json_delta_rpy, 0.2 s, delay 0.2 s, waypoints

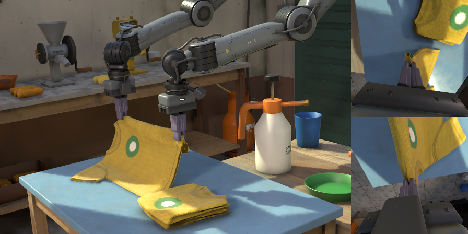R 648 -237 930, 0 0 -100, 100 8 1, 4. L 624 96 930, 0 0 -100, 100 7 0, 4. Base. Camera 1320 1324 1337, -47 -85 -24, -86 50 -6

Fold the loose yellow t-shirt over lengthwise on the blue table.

{"right": {"position": {"x": 0.0, "y": 0.0, "z": 35.0}, "rotation": {"roll": 0.0, "pitch": -0.2, "yaw": 0.0}, "grip": 0.06}, "left": {"position": {"x": 0.0, "y": 0.0, "z": 35.0}, "rotation": {"roll": 0.2, "pitch": 0.1, "yaw": 0.4}, "grip": 0.06}, "base": {"forward": -0.1, "left": -0.3, "turn_left": 0.0}}
